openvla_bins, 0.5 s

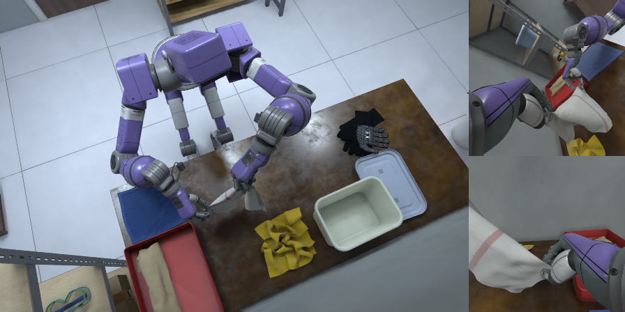R -94 185 1064, 66 22 72, 17 89 -43, 0, tips 16 42 122, 23 57 125, 6 57 124, -10 43 56. L 41 86 897, 17 67 72, 85 -47 24, 0, tips 16 -43 122, 23 -57 125, 6 -55 124, -10 -43 56. Base. Camera 1200, 0 -35 -94

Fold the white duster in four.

114 106 118 112 93 140 0 128 128 128 128 128 128 128 128 128 128 128 128 145 106 153 131 91 92 0 128 128 128 128 128 128 128 128 128 128 128 128 128 128 128
